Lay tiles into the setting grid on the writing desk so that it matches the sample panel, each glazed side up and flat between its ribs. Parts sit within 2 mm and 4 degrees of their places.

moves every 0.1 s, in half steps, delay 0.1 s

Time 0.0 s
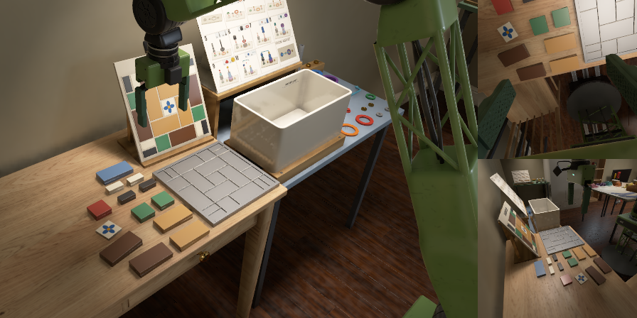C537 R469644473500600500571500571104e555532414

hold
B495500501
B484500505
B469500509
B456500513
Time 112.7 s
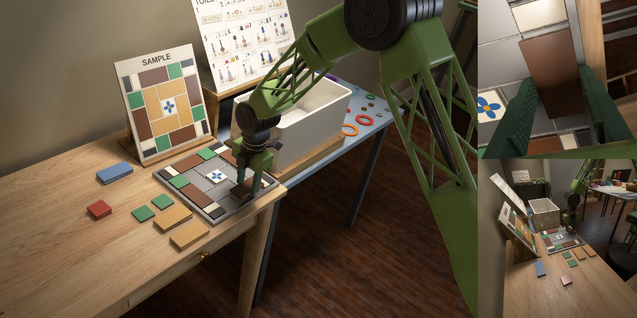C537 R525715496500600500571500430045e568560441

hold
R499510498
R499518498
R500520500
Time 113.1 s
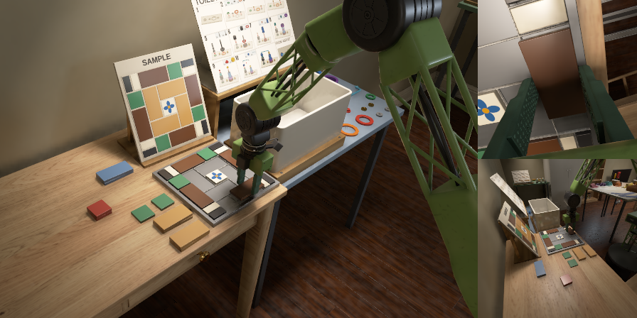C537 R525717496500600500571500429045e568561441

R500510500
R500504500
hold
hold
R500500500500502500510
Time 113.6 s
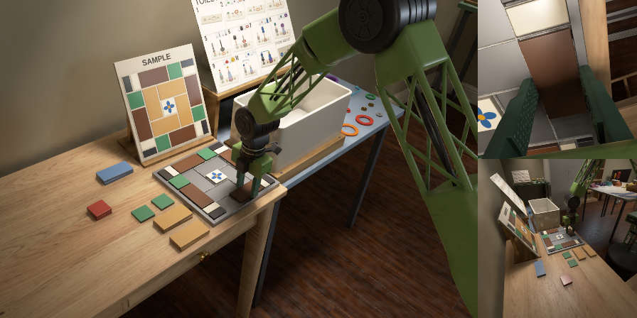C537 R525719496500600500571500429045e567562442

R500500500500502500505
hold
hold
R500492500
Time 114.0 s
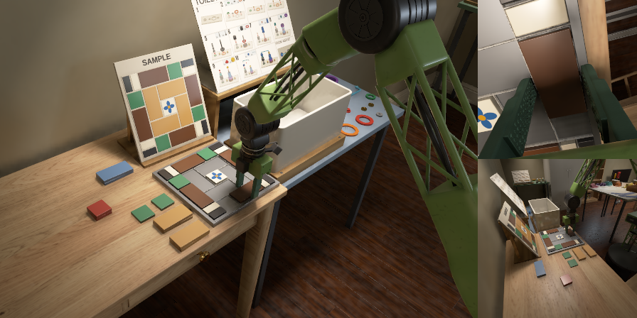C537 R525719496500600500570500429050e567562442

R500478500
R491470494
R473472485
R444482467
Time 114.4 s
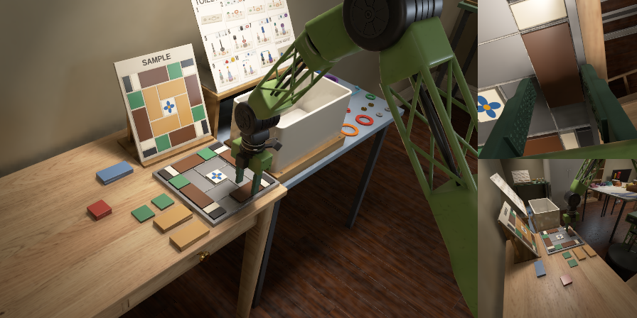C537 R524714495500600500570500429050e568560440

R418490449
R401496439
R394498436
R394500436
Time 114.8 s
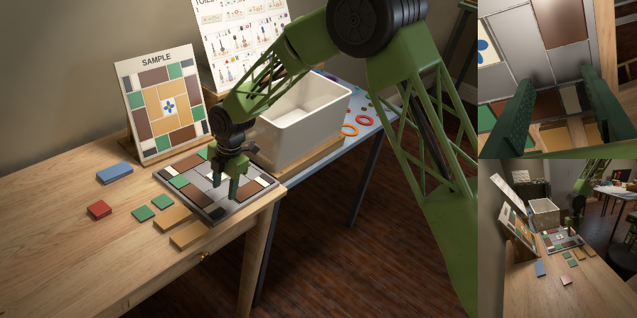C537 R506712484500600500570500429050e559560433

R396502435
R402506440
R411512447
R432514459
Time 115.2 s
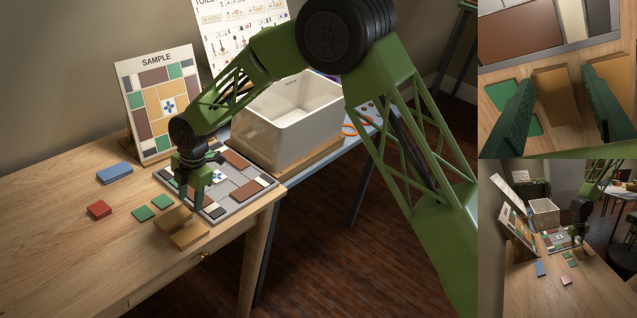C537 R484713471500600500570500429050e546563424

R459514475
R481508489
hold
R500502500500498500500
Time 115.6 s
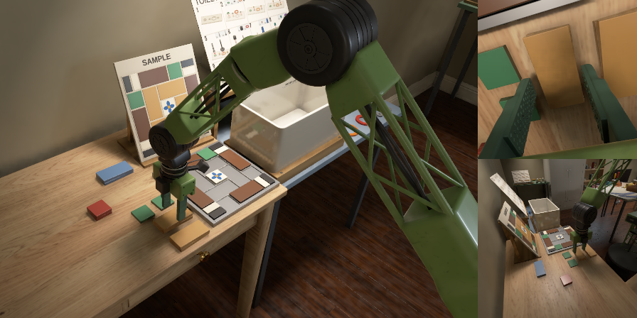C537 R476715466500600500570500429050e539567420

hold
hold
hold
R500510500500500500503
R500522500
